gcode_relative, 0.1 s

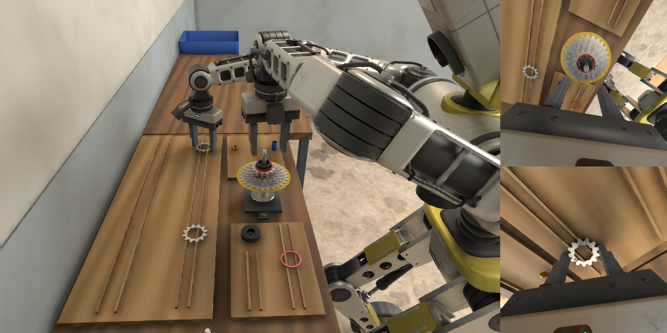R 595 -290 29, 0 0 -100, 90 -43 0, 54. L 407 -42 176, 0 1 -100, -97 -25 0, 55. Base. Camera 428 584 554, 2 -82 -57, -100 -4 1

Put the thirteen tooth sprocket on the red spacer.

T1 G91 G1 X0.0 Y0.0 Z0.0 A0.0 B0.0 C0.0 S45.3
T2 G91 G1 X-5.6 Y21.0 Z-1.9
